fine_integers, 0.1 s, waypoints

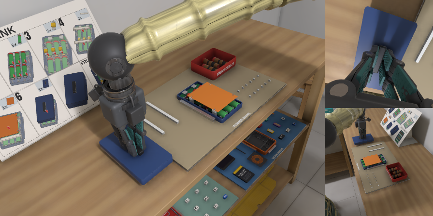R 587 454 59, 0 -1 -100, 34 -94 1, 13. Camera 103 533 556, 73 -24 -64, -39 -92 -9
58742,45352,5865,30865,5470,17,1321

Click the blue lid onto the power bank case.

62215,36152,8958,30856,5637,-32,7
